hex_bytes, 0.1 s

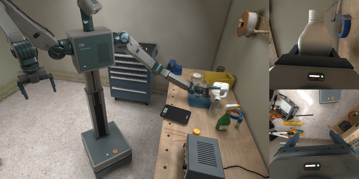R -452 431 625, 0 100 0, 87 0 50, 110. L 680 740 1060, 85 -16 -50, 23 97 7, 85. Camera 1768, 0 55 83, 100 0 0

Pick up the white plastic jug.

8008008008008008000008037FA80980180481B43A
